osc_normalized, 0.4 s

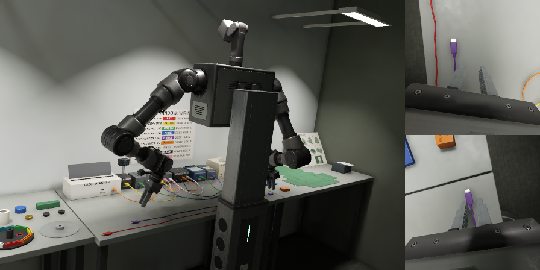R 161 -481 815, 2 -35 -94, -100 -5 0, 19. L 159 366 831, 7 38 -92, 98 -18 0, 29. Base. Camera -1192 1019 1436, 81 -57 -17, -56 -82 10

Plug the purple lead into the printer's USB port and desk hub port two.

[-0.001, -0.003, 0.001, 0.000, 0.000, 0.000, 0.66, -0.197, 0.219, -0.085, -0.074, 0.002, 0.280, 0.47, 0.000, 0.000, 0.000]
